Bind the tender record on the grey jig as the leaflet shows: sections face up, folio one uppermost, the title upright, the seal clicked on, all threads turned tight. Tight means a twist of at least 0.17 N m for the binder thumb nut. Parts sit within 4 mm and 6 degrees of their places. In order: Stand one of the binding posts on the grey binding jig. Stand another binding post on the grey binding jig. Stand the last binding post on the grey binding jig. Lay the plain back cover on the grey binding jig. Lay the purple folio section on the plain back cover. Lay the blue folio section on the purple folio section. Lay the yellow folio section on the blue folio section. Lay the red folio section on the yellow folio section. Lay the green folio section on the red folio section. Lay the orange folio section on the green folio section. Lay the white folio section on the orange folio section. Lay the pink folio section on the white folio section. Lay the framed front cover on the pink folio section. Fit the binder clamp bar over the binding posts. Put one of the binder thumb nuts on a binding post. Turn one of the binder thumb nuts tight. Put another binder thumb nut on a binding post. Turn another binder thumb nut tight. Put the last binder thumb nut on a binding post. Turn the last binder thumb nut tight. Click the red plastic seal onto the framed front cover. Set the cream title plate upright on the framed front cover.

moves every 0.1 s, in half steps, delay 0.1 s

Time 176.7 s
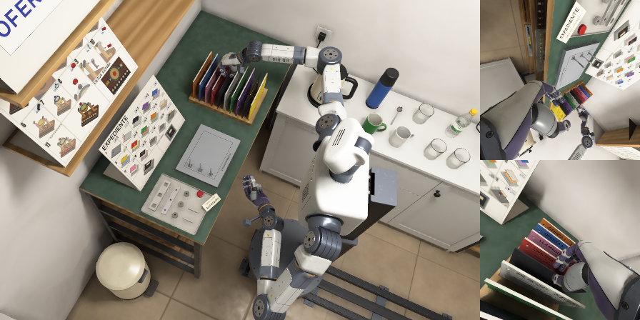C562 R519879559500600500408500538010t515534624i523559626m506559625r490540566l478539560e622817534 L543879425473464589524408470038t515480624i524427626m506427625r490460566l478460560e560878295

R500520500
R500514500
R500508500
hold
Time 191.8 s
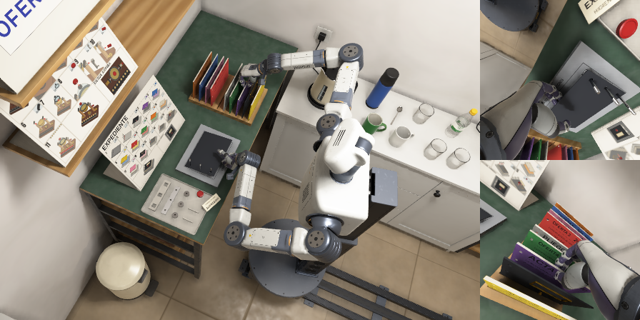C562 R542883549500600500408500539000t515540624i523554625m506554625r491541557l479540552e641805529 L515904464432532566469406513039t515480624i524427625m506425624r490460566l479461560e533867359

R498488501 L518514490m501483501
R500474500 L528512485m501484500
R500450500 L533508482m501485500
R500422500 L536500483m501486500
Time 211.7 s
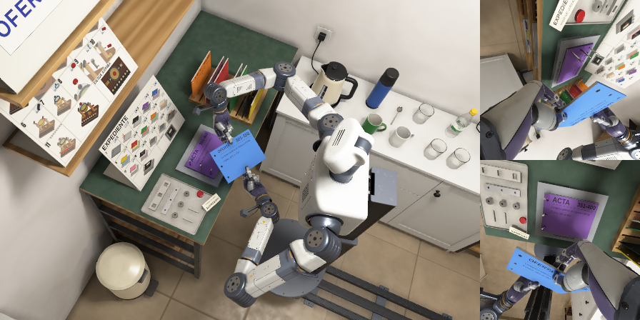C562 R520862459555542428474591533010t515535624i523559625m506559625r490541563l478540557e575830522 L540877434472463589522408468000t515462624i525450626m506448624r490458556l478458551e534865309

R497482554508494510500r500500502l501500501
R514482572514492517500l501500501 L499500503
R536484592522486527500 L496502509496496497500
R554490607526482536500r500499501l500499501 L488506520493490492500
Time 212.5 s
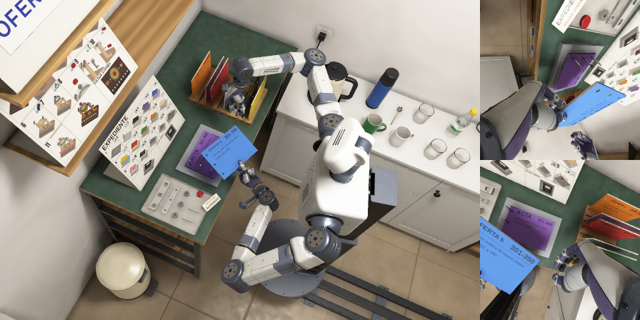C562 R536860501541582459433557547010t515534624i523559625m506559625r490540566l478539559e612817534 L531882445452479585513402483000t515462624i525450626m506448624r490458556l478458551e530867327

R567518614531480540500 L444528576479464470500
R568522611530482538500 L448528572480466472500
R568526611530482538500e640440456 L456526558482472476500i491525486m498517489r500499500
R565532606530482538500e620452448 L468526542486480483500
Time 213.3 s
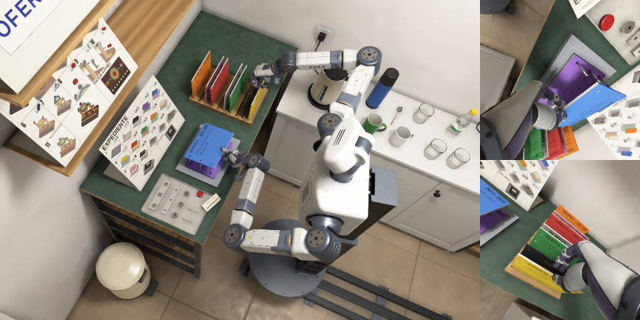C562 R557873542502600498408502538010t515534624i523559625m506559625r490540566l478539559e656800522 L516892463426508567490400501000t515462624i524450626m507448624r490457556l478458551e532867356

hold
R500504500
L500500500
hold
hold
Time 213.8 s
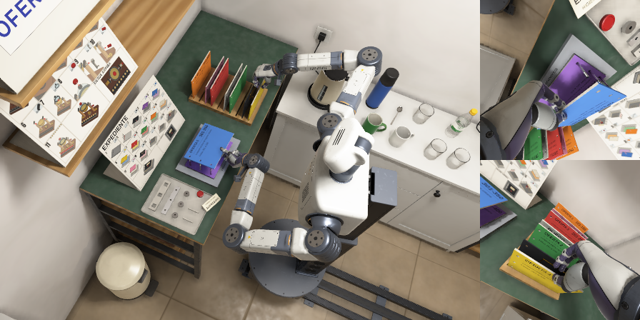C562 R558875543500600500408501538010t515534624i523559625m506559625r490540566l478539559e657800521 L516893463426508567490400501000t515462624i524450626m507448624r490457556l478458551e532867356

Lt508458474m498517490
hold
hold
R500504500 L500502500502500499500
R498508501 L500506500504500498500
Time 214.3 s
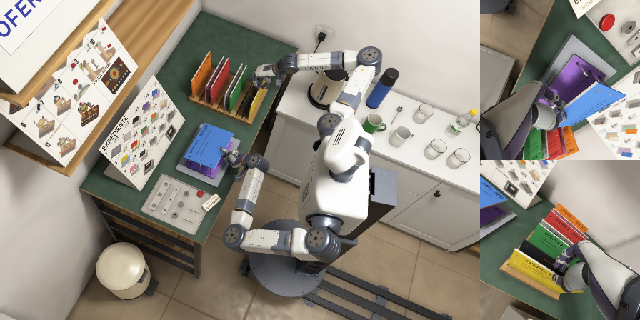C562 R558875543500600500408501538010t515534624i523559625m506559625r490540566l478539559e657800521 L516893463427508567490400501000t515462624i524450626m506448624r490457556l478458551e532867356

R498516501 L502512499508498498500
R497524499 L502514499510498497500
R499528498 L500514500
R500526500 L500514500504500498500
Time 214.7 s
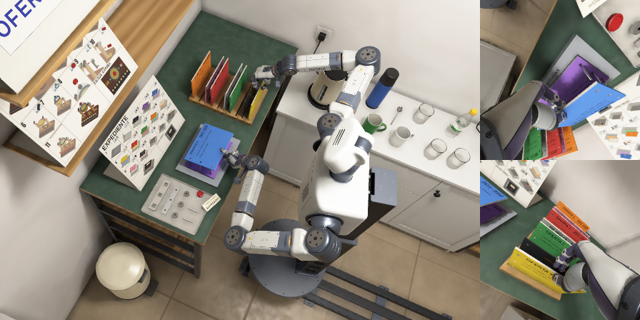C562 R557879543500600500407501538010t515534624i523559625m506559625r490540566l478539559e655800523 L516895463426506567488401496000t515462624i524450626m506448624r490457556l478458551e533869354

R500520500 L503518501
R500514500 L500520500
L500520500
L500522500
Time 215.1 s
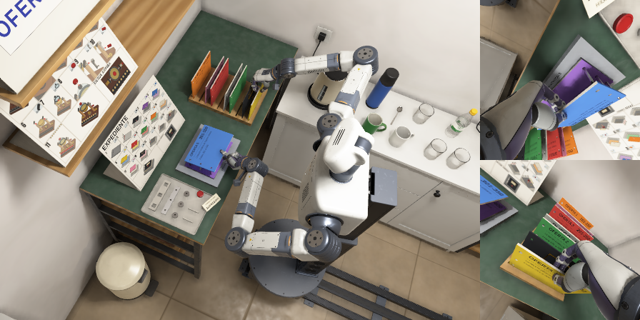C562 R557883543501600500408501538010t515534624i523559625m506559625r490540566l478539559e654801523 L516899463426506567487401495000t515462624i524450626m506448624r490457556l478458551e534871353

L500522500499500498500i491526485
L500522500497500495500
L499522503494498489500
L499518503491498484500
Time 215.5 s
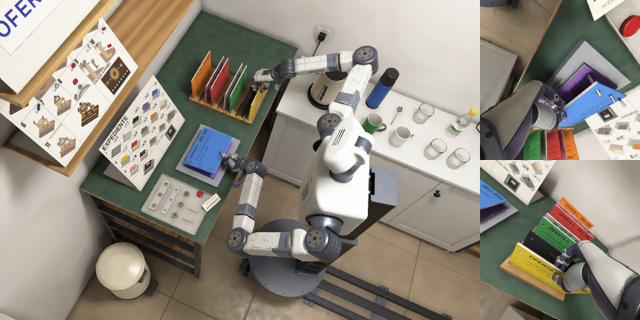C562 R557883543501600500408501538010t515534624i523559625m506559625r490540566l478539559e654801523 L516904463426508567485401496000t515462624i524450626m506448624r490457556l478458551e535872353

L496512502485500481500
L497506499483504482500
L499504498487504484500
L500502500489502488500
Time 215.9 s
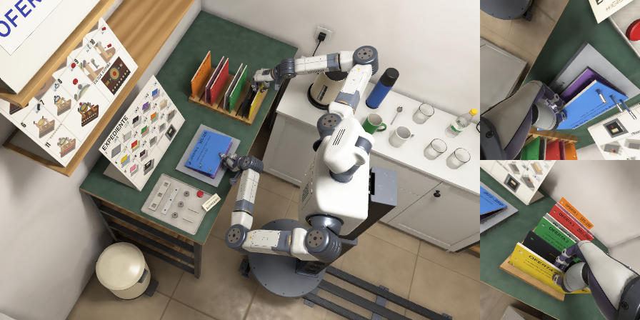C562 R557883543501600500408501538010t515534624i523559625m506559625r490540566l478539559e654801523 L516907463428524566473404505000t515462624i524450626m506448625r490457556l478458551e534869356

hold
hold
hold
hold
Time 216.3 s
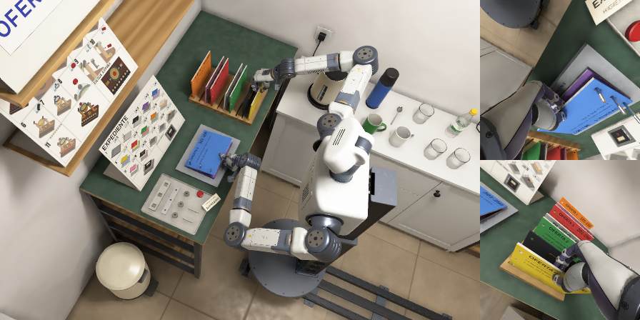C562 R557883543500600500408501538010t515534624i523559625m506559625r490540566l478539559e654801523 L516908463430531565468406510000t515462623i524450626m506447625r490457556l478458551e533868358

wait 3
Rt500504500i500495500m500495500 Lt504477491i495514494m499509495
L499498498t499500500i500501500m500501500
Rt500504500i500495500m500495500 Lt500502500i501498500m500498500
Ri500495500m500495500 Lt501504500i502497500m501496500
Rt502515495i499493497m499493496r500500499l501500499 Lt501509500i501487500m500490500r500501502l500501501
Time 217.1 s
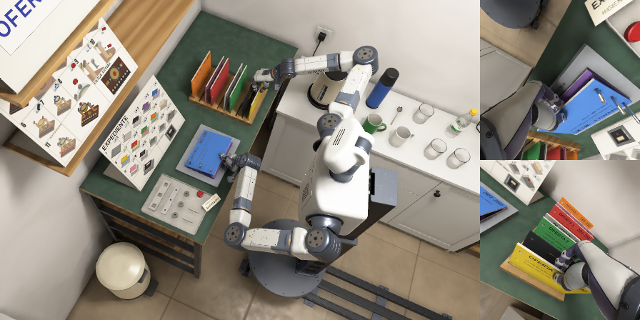C562 R557883543500600500408501538003t515537624i524555626m506555626r490540566l478539559e654801523 L516907463430531565468406510002t514464624i524448626m506446626r490457556l478458551e533868357

Rt504531485i497486493m499486491r500500497l501500497 Lt501519500i502474498m500479500r500500504l501503503
Rt507542474i495481489m498481487 Lt501514500i500478498m500475499r500501504l501502505
Rr500500497l501500497 Lt500507500i500488499m501474500
Rt506541475i494479489m496480487r500500497 Li500489501m501477500r500503504l500500502
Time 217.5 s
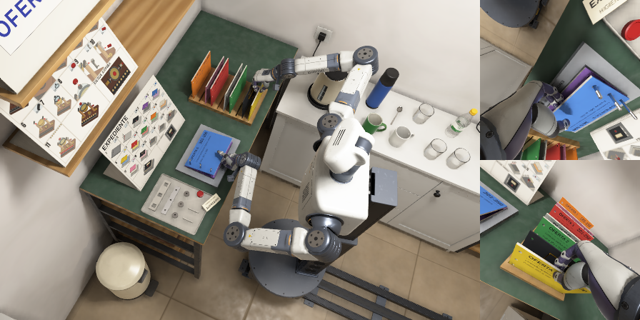C562 R557883543500600500408501538000t515539624i524553625m508553625r490540563l479539557e654801523 L515905463430530565468406509030t515480624i524434624m506437623r490457560l479461554e532867358

Rl501501498 Lt500499500i500491501m501481500r500502505l500500502
Rr500500497l500500498 Li500492501m501482501
L501518497i500492501m501482502l500500502
Rr500501497l500500498 L503516496m501482502r500500501
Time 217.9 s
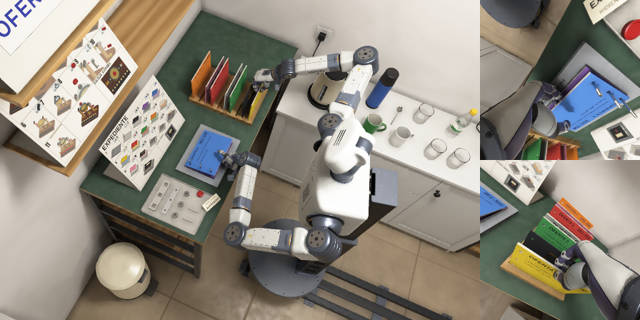C562 R558883543500600500408500538000t515540623i524553625m506553625r490540560l479539554e654801523 L516905464431531565467406510037t515480624i523428625m506428623r490460565l478461557e532867358

R497498504 L506516494l500500502
R498490501 L516514491m501484501
R498476501r500501499l500501499 L526512486m501485501
R500454500 L533508482i501496500m501486501
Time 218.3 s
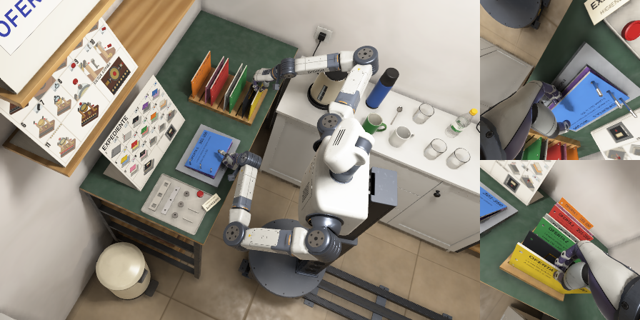C562 R557882543500600500408500538000t515540623i524553625m506553625r490541558l479540552e655800523 L517904463431531565467406510041t515480624i523425625m506424625r490460566l478461559e532867357

R500424500 L537502480m501487501
R500400500r500501499l500501499e527494483 L534486484i500503500m501488501l501500500
R498382501 L527464487i500505500m500498501
R496384493496502497500 L522446481504504507500m499510500
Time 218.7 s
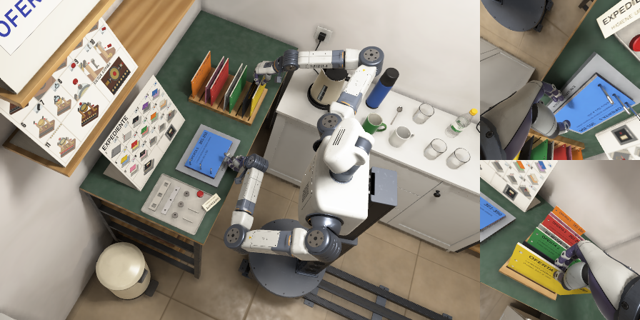C562 R557864543500600500408500538000t515540623i524553625m506553625r490542556l478541551e660799520 L524902459431531565467406510048t515480624i524423625m507412626r490460566l479461559e533868356

R489398481494504494500 L522436465509510513500m499513499
R479430457491506487500 L527440440518518524500i500501500m499511499
R463468429481510478500 L534450416525528537500
R450498404477514470500 L541462396531536545500m500502500e500502350
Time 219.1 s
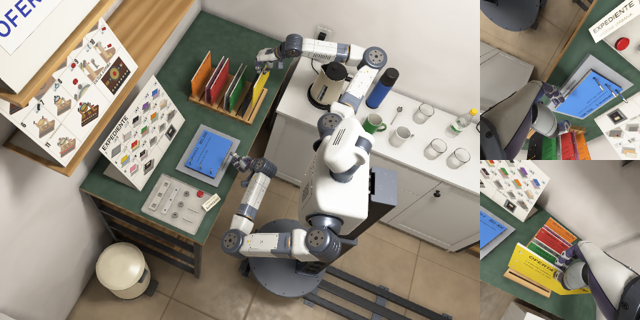C562 R556846538505600496409506541000t515540623i524553625m506553625r490542556l478541551e658798521 L529890452433519572478403506040t515480624i524426625m506424625r490460566l479461559e529866347

R446516393474518464500 L544474389536538549500e522500326
R444526389471518463500 L542484397535538547500e539492329
R446528388471518463500 L539490413530534543500e549486348
R446528388471518463500 L529496441523526533500
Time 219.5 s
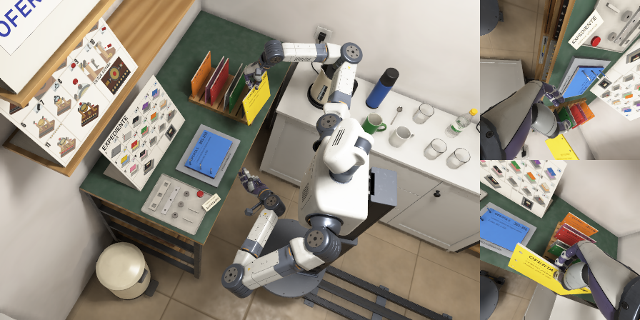C562 R544848512529591472421540547000t515540623i524553625m506553625r490542556l478541551e626812533 L540882428459476588514403480038t515480624i524427625m506426625r490460566l479461559e535865306

R445528387471518463500e352574501 L516496475514518522500
R446530388474518464500e365560487 L504496503506510511500
R446530388474518464500e372552474 L498496513
R448530387471516463500e384538467 L497496511
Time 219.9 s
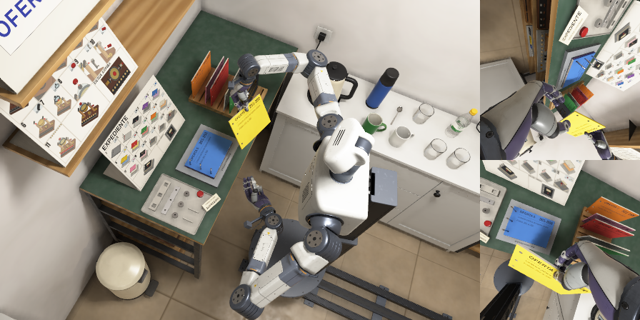C562 R534853486546573450443568546000t515540623i524553625m506553625r490542556l478541551e596826531 L544880424473464589524408470038t515480624i524427625m506426625r490460566l479461559e538864300

R449528386471516463500e398530462
R456528399476516468500e418528463
R465528419480514477500
R477526449487510484500
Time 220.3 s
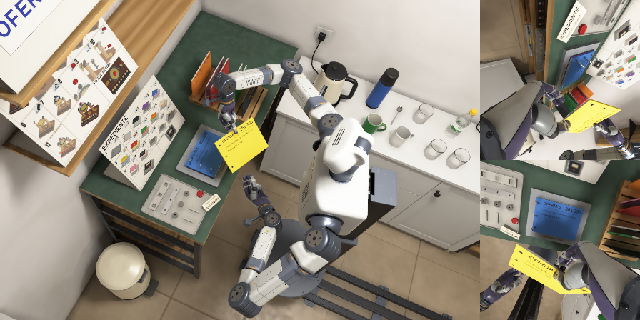C562 R525858465555551433465586537000t515540623i524553625m506553625r490542556l478541551e580831524 L543879425473464589524408470038t515480624i524427625m506426625r490460566l479461559e538864301

R491520475493504492500 L501500502
R499512494496502497500
hold
R500500500
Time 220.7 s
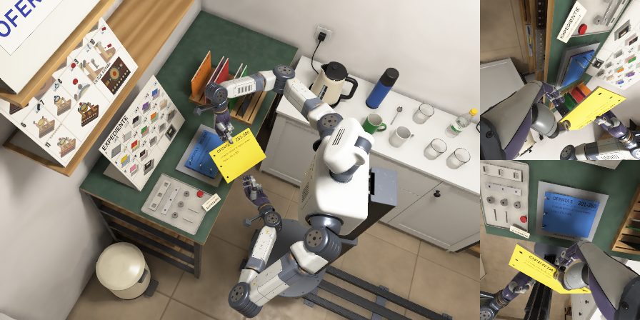C562 R522862457555542428474591533000t515540623i524553625m506553625r490542556l478541551e575834521 L543879425473464589524408470038t515480624i524427625m506426625r490460566l479461559e538863301

hold
hold
hold
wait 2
L497500506501500502500t500496500i500505500m500505500
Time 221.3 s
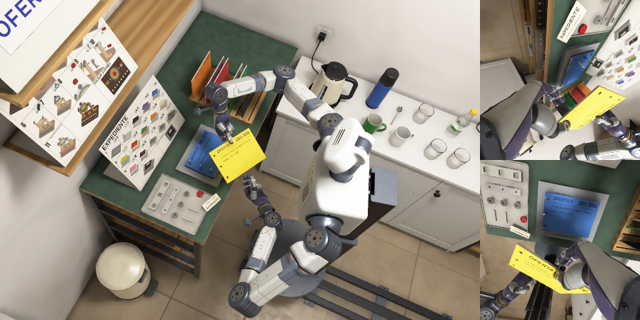C562 R522862457555542428474591533000t515540623i524553625m506553625r490542556l478541551e575835521 L543879425473464589524408470038t515480624i524427625m506426625r490460566l479461559e538863301

L492498514504500503500
L490494524505500504500t500496500i500505500m500505500
L489492529t500496500i500505500m500505500
L489490529501502502500i500505500m500505500
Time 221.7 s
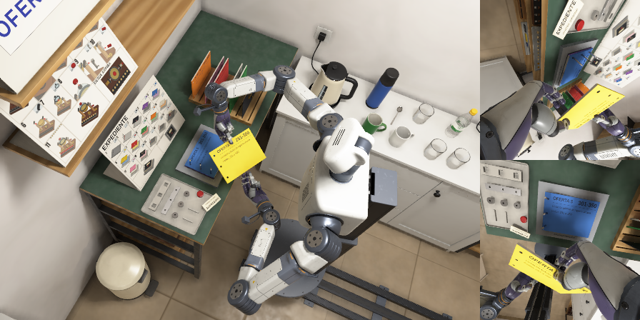C562 R522862457555542428474591533000t515540623i524553625m506553625r490542556l478541551e575835521 L542879428474461588526409468029t515476624i524432625m506432625r490460566l479461559e537865303

L491490525t500496500i500505500m500505500
L494492519t500496500i500505500m500505500
L498494513t500496500i500505500m500505500
R500500500 Lt500496500i500505500m500505500
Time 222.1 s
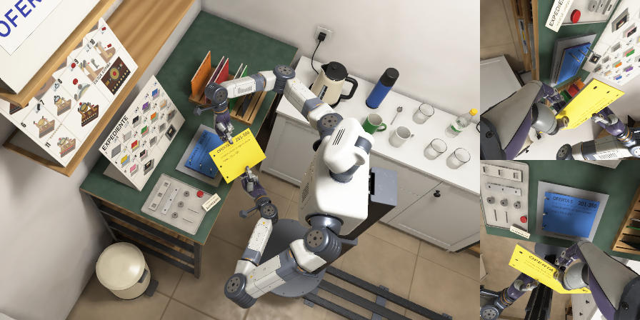C562 R522862457555542428474591533000t515540623i524553625m506553625r490542556l478541551e575835521 L540877434475461588526409467018t515471624i524439626m506439625r490460566l479461559e534864308

Lt500496500i500506500m500505500
Lt500496500i500506500m500505500
Lt500496500i500506500m500505500
Lt500496500i500505500m500505500
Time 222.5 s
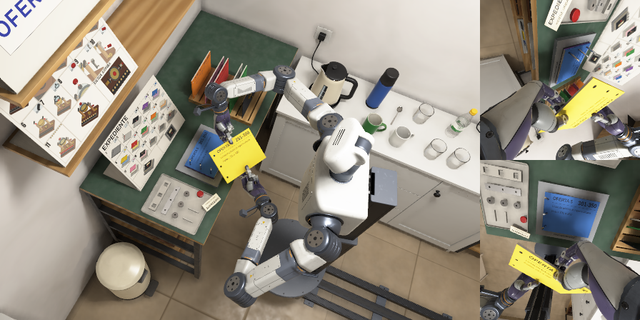C562 R522862457555542428474591533000t515540623i524553625m506553625r490542556l478541551e575835521 L540876434475461588526409467005t515466624i524446626m506446626r490460566l479461559e534864309

Lt500496500m500504500
Lt500493498i498505498m500504498
Lt502476490i496513494m499511493r500499498l500500498
Lt505462479i494520490m498517488r500500497
Lt506459475i494522488m498519487r500500497l501500497
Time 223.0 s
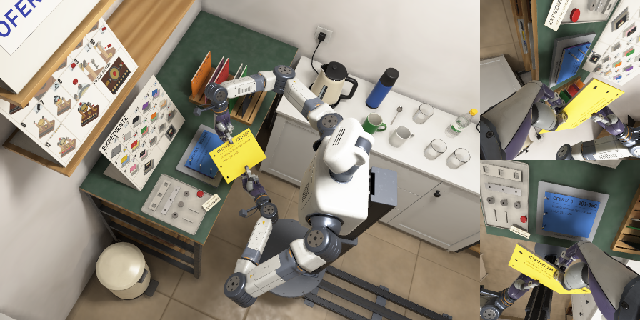C562 R522862457555542428474591533000t515540623i524553625m506553625r490542556l478541551e575835521 L540876434474461588526409467000t515463624i524449626m506449625r490460564l479461558e534864309

Rt505532484i496483492m499484491r500501500 Lt506459475i493523488m498520487r500500497
Rt501512496i499494498m500494498 Lr500500497l501499498
Rt500499500i501501500m500501500r500499500 Lt506460476r500500497l500500498
Rt501497500i503503500m500503500r500499500 Lr500500497l500500498
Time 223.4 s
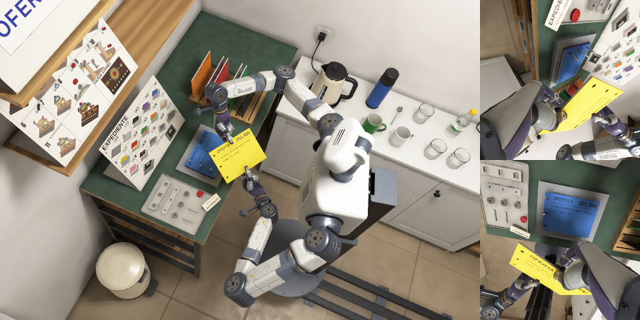C562 R522862457555542428474591533001t514538624i523554625m506554625r490543556l478541551e575835521 L540876434474461588526409467000t515462624i524449626m506449625r490460561l479460555e534864309

Rt500497499i501504499m500504499
Ri501503500 Lr500499497l500499498
Rm500502500r500500501l500500501
R497498504t500499501m500502501r500500503l500499503
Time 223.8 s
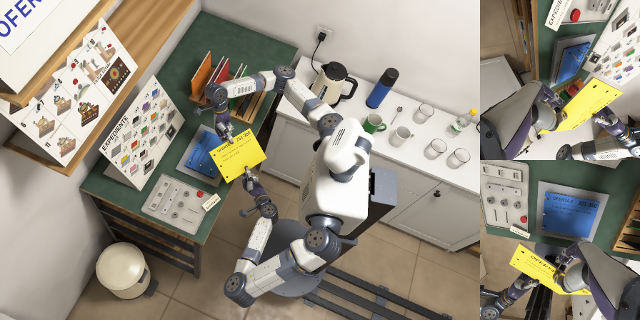C562 R522862457555542428474591532008t514535623i524558625m506557624r491542556l478541551e575835521 L540876434474461588526409467000t515462624i524449626m506449625r491459558l479460553e534864309

R495496507501500502500i500501500r500499504l501497504 Lr499499499l500499499
R488490516r500499507l501498505
R483486527501500502500e495480503
R481484549506496506500t501500500r499499504e500468509 Lr500498499l500499499
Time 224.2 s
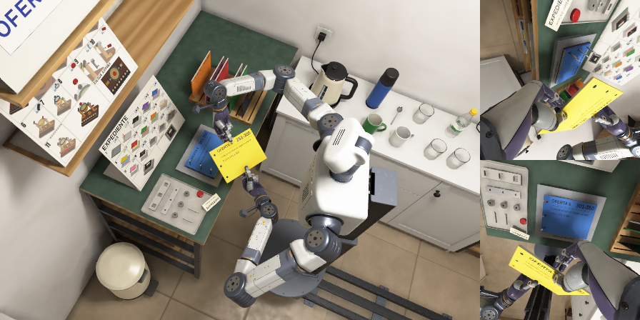C562 R520860460555542428473591533010t514534624i524559625m506559625r491541563l479539556e575834521 L540876434474461588526409467000t515462624i524449626m506449625r490458557l478459552e534864309

R481484574512492514500r499500502l500500502e512468514 L499500503500498500500
R486486596517488523500e527470520 L494502510498494496500
R492490616523486529500r500500501l500500502 L485508522495490491500
R497496625527484533500 L472516540491482484500
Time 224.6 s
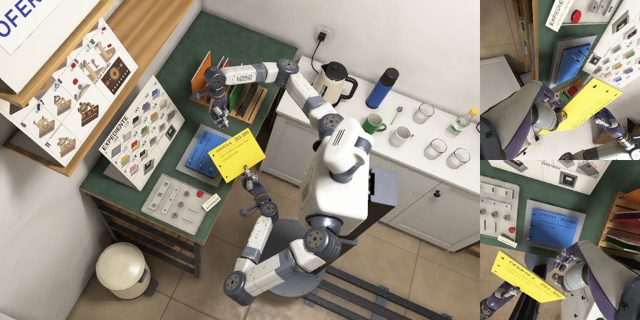C562 R516858478553556436460583539010t515535624i524559625m506559625r490541565l478539558e577827524 L539877435471463588525408469000t515462624i524449626m506449625r490457556l478458551e533865311

R496500627528482535500 L459522559485474476500
R496506627528482535500 L453526569482468471500
R498510626526482536500 L448526572481464469500
R498514626526482536500 L447528574480464468500
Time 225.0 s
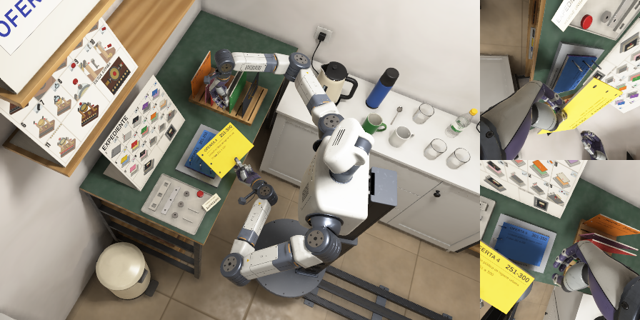C562 R514859506543579456435560547010t515534624i524559625m506559625r490540566l478539559e589823529 L528883448448479583512402483000t516462624i524449626m506449625r490457556l478458551e530867327

R500518625528484535500 L450528571481466469500
R500522625528484535500 L459528559484472475500
R499526624528482535500 L469526544489480481500
R498530622528482535500 L481520524494488489500
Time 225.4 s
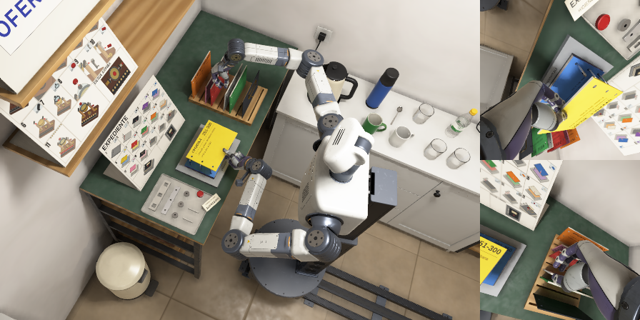C562 R513865538522596481415528545010t515534624i524559625m506559625r490540566l478539559e606821533 L517891462427504569492400497000t516462624i524449626m506449625r490457556l478458551e531868353

R499532615525484534500 L493514508
R499536594523488529500 L498508501499498498500
R499536569516492521500
R500532541509494513500 Li492524487m498519488
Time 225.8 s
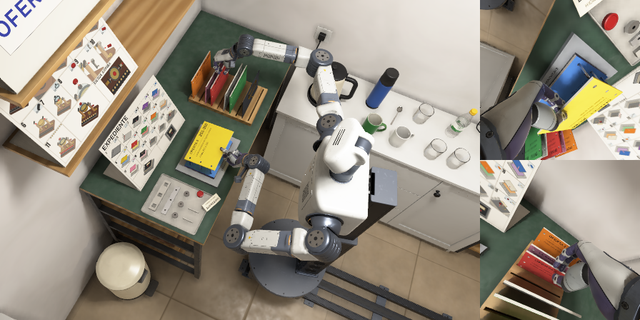C562 R512872560503600498408504539010t515534624i524559625m506559625r490540566l478539559e613821534 L516893463426506567490401498000t516462624i524449626m506449625r490457556l478458551e532868356

R500524516504498507500
hold
hold
R499500498
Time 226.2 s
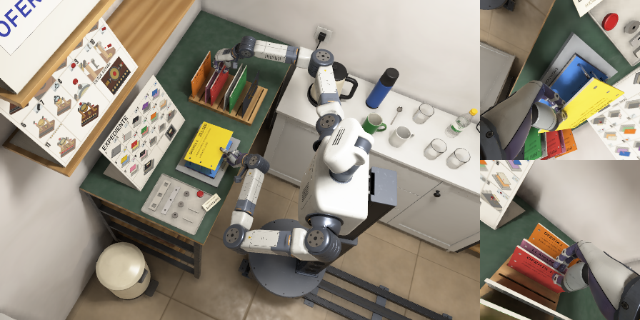C562 R512875562500600499408501538010t515534624i524559625m506559625r490540566l478539559e614821534 L516893463426506567490401498000t516462624i525449626m507449625r490457556l478458551e532868355

hold
hold
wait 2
R498502501 L502502499498502501500
R495504503 L502508499496502502500
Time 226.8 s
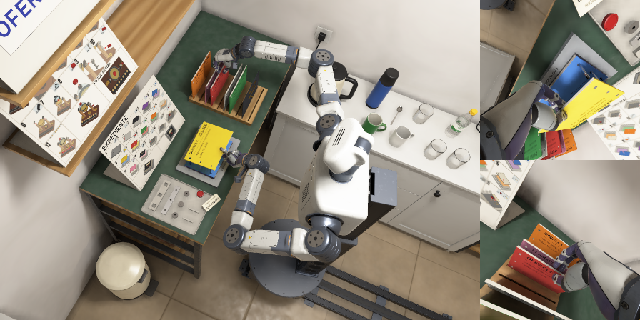C562 R512875562500600500408500538010t515534624i524559625m506559625r490540566l478539559e614821534 L516893463426507567490400499000t516462624i525449626m507449625r490457556l478458551e532868355

R490508503 L500510500494502501500
R489514501 L500512500494504501500
R492518502 L500514500
R496520502 L500516500
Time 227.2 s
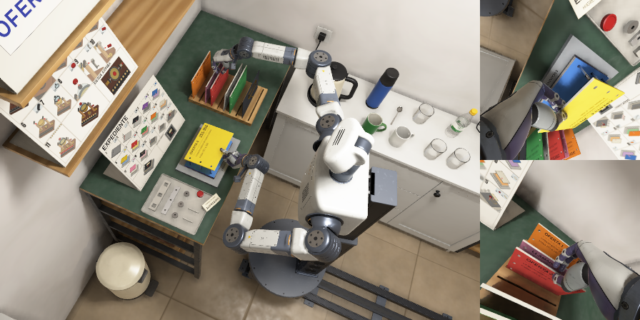C562 R510878562500600499408501538010t515534624i524559625m506559625r490540566l478539559e612822533 L516895463427509568491400503000t516462624i525449626m507449625r490457556l478458551e532867356

R502518499 L500516500
R505518497 L500518500
R508516498 L502520499
R507514496 L502520499
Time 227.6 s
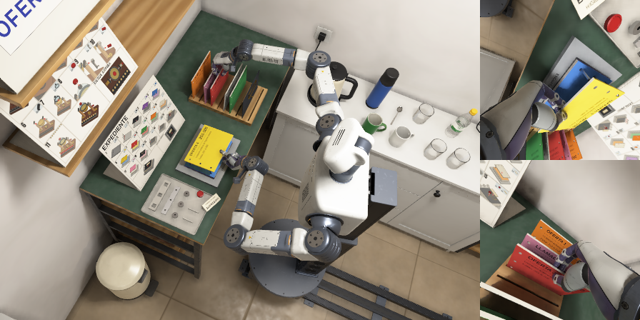C562 R510882562500600499408500538010t515534624i524559625m506559625r490540566l478539559e612823533 L516899463427509568491400503000t516462624i525449626m507449625r490457556l478458551e533869355

R504508498 L500520500499500498500
R502504499 L498520501497498495500
Rm501501500 L499516503494498489500
R501502502 L499514503491498484500
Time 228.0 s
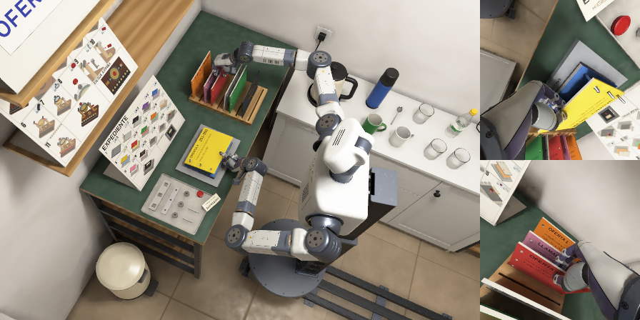C562 R511883562500600500408500538010t515534624i524559625m506559625r490540566l478539559e613823533 L516904463427512568488401504000t516462624i525449626m507449625r490457556l478458551e534870356

L499510503489500483500
L498506501484502484500
Rm500502500 L498502501486502487500
L498502501491502491500
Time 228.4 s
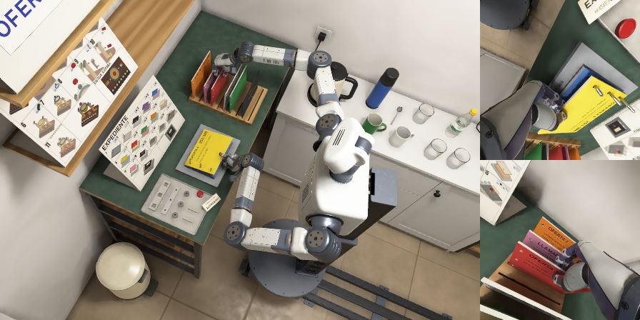C562 R511883562500600500408500538010t515534624i524559625m507559625r490540566l478539559e613823533 L516906463430527566476404514000t516462624i525449626m507449625r490457556l478458551e533868358

L500502500495500496500
hold
Rm499501501
hold
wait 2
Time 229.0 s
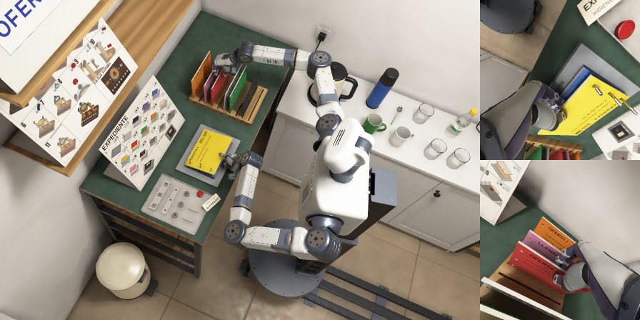C562 R511883562500600500408500538010t515534624i524559625m506559625r490540566l478539559e613823533 L516906463431530565474405516000t516462624i525449626m507449625r490457556l478458551e532867360

hold
Rt500504500i500496500m500495500 Lt503478491i496513495m498510495
Lt499500500i500501500m500501500
Rt500504500i499495500m500495500 Lt500502500i500498500m501498500
Rt500504500i499495500m500495500 L498500501t500503499i499495500m501496499
Rt500499500i500495500m500500499 Lt500508499i499487499m501487499r500501502l500501501
